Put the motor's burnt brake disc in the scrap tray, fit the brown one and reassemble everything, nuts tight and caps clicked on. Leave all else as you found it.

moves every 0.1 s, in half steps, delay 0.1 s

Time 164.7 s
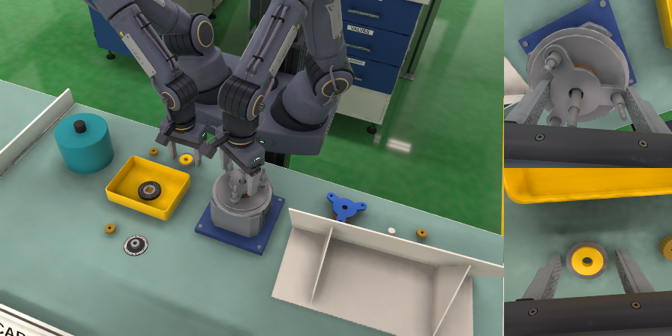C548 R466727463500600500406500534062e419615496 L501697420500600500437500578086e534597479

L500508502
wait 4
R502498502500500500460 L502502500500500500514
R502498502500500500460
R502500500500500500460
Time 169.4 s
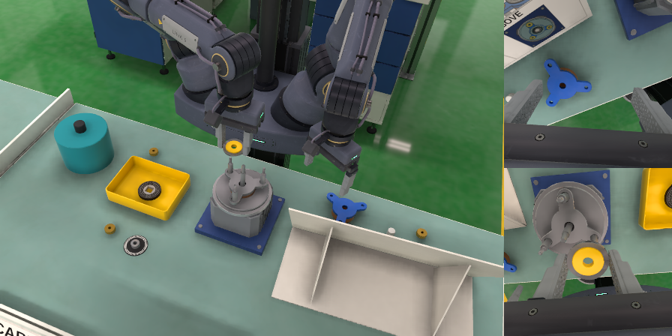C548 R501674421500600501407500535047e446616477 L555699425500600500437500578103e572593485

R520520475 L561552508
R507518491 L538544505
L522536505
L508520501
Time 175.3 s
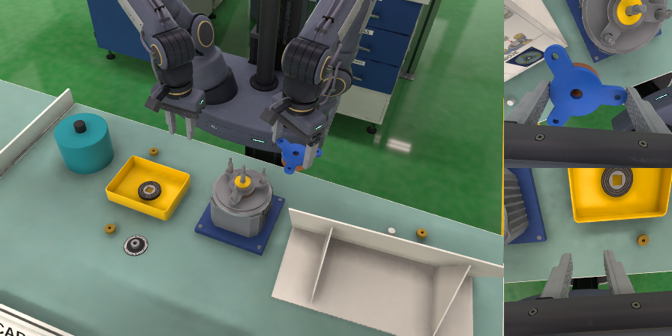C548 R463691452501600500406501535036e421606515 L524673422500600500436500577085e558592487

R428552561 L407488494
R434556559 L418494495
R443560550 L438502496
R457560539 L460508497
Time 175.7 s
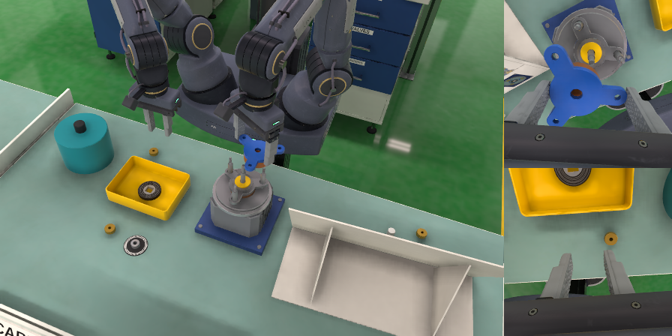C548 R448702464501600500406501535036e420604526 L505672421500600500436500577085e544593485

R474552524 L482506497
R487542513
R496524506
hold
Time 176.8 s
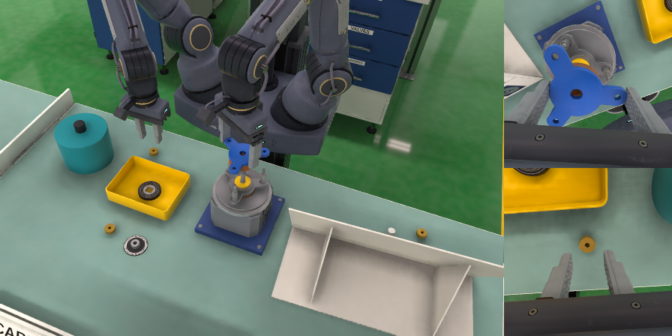C548 R443713468500600500406501535036e417606524 L501674420500600500436500577085e542594484

hold
R500498502
hold
R502510502 L502498500
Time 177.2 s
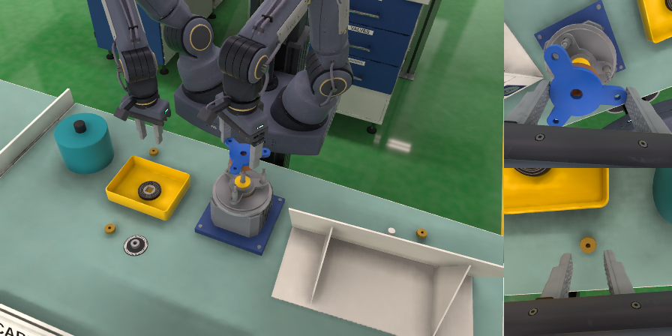C548 R443713468500600500406501535036e417606524 L501674420500600500436500577085e542594484

R502532502e478520473 L504504500
R502550502e473528460 L504514500
R502554504e477530457 L502524502e484504499
R502548504 L500536502
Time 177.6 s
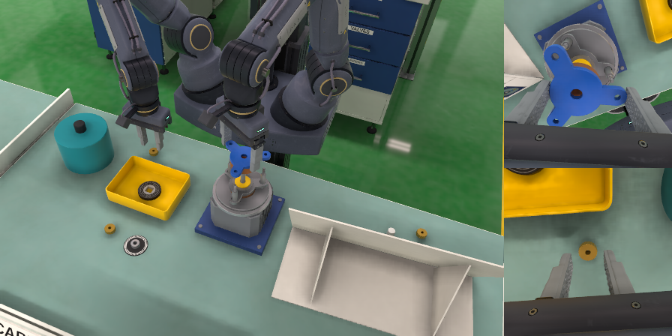C548 R443722468501600500406500535036e413610517 L502677420500600500436500577085e541594484

R502530502 L502548502
R502514502 L502548502
R500504502 L502536502
R500500502 L502524502
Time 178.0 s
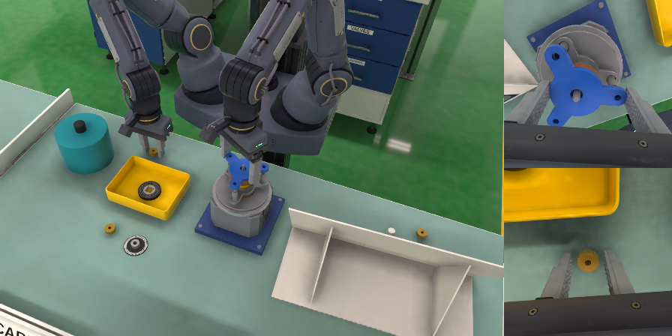C548 R443727468501600500406501535036e411612514 L502687420500600500436500577085e537595482

L502516500
L502508500
hold
hold
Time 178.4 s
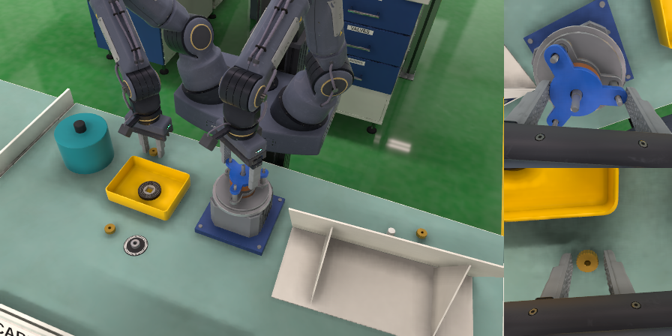C548 R443727468500600500406501535036e411612514 L502690420500600500436500577085e536596481

R502500500500500502464 L502502502500500500515
hold
hold
hold
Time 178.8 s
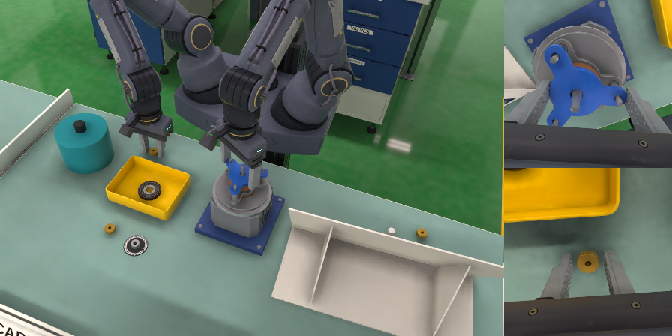C548 R443727468500600500406500535036e412613513 L502690420500600500437500577088e536596481

hold
hold
L502498502
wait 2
R500490502 L502478502
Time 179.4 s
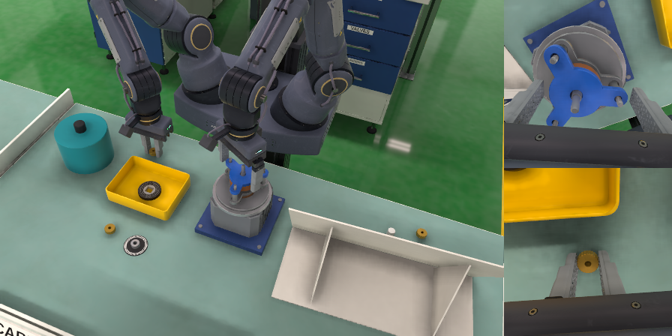C548 R443727468500600500406500535023e412612513 L502690420500600500436500577100e536596481

R500478502 L502456502
R502466502 L502436502
R504456498500492500500 L508432501500500500460
R513442487500456500500 L540452497500496500460
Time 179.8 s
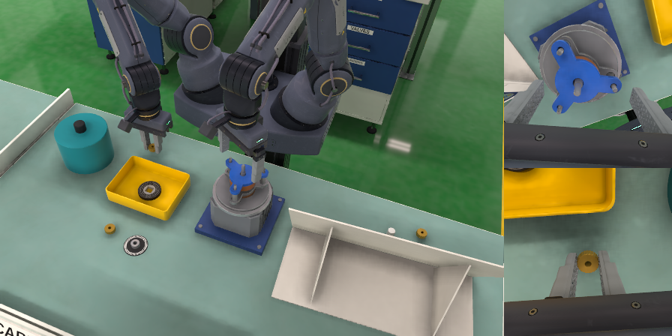C548 R443721468500600500405500533023e414609518 L502679420500600500436500577100e541594483

R526428472500418500500 L576480493500490500460e545490509
R541426457502396500500e491508493 L604500489500486500500e555492508
R553432448502390500500e484522467 L614512490500486500500e560494504
R556440442500392500500e485528449 L613518488500486500460
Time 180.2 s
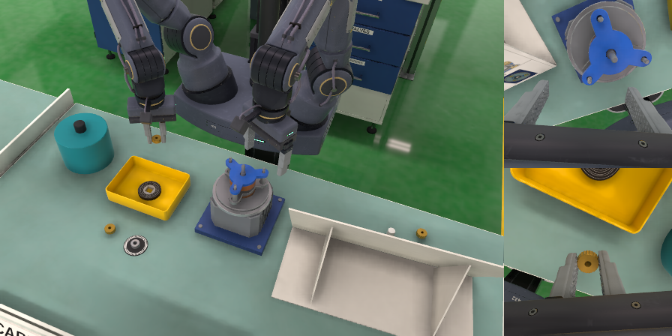C548 R451706460500600500406500467023e413610517 L521678418500600500430500572074e552592485

R560442438500390500500e488532435 L616520490500486498462
R560446438500392500500e493536424 L614520490500488498500
R560448438500394500500e499538420 L612522491500488500500
R562450436500394500500e508540415 L611524489500488500500
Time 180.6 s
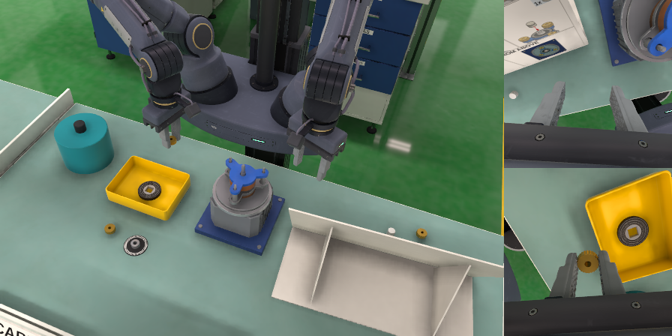C548 R463694446500600501458501409023e412617502 L545682415500600500424500565037e565592485

R562454436498394500500e518542415 L610526491500486498500
R562456436498392500500 L610528491500486498500
R562458434500392500500 L610528491500486500500
R564460434500392500500 L611530489500486500500
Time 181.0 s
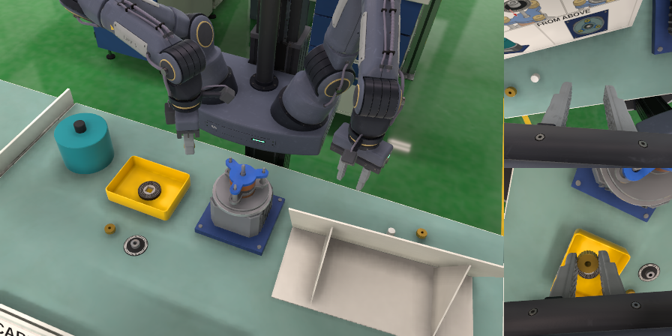C548 R476685432500600501534501406023e418626484 L568688413500600500418500557036e570593482

R564462434498394498500e559538424 L607532489500488498500
R566462431498390498500e569538425 L610536491498488498500
R564468432498392500500e580532435 L604538491498488498500
R562474436498390500500e589514450 L606544491500486500500
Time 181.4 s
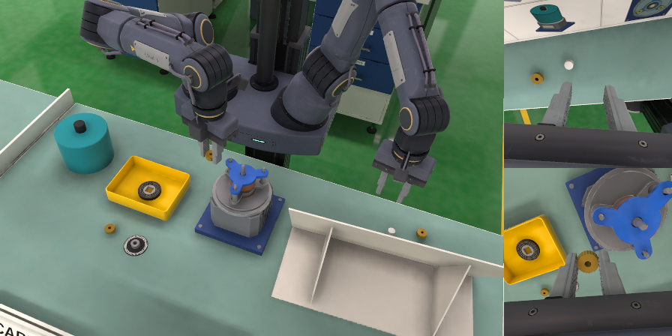C548 R490677418500600501590500456023e432633469 L590696410500600500413500549036e568596473

R556482440498390500500e586510462 L602548491500486500500
R541496455498392500500e562516470 L588550494498486498500
R528508472498400498500e538522475 L570550495498486498500
R511508487498436498500 L546548497500486498500
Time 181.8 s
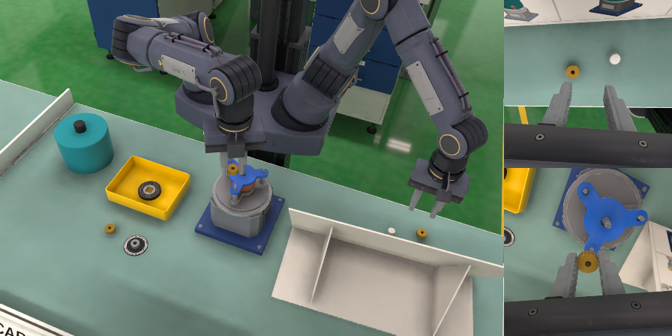C548 R499676408500600501595500532023e446636462 L609707408500600500408500540036e570602458

L526540500500488500500
R498498502500496500500 L510522501
L502506502
hold
